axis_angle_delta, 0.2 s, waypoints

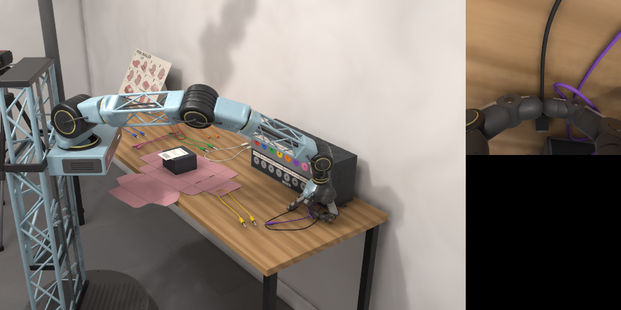R 960 -110 5, 8 17 -98, -74 67 5, 0, tips 0 -13 158, 30 121 160, 0 8 161, -30 123 158. Base. Camera 611 -1929 1112, 1 91 -42, 100 -1 0

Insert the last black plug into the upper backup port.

position: 0.0 -0.1 0.0; rotation: -0.93 -0.27 -0.27 0.2; thumb: 0.0 0.9 -0.5; index: 0.0 -0.8 0.6; middle: 0.0 -1.4 -0.9; ring: 0.0 -0.8 0.6
base: 0.0 0.0 0.0
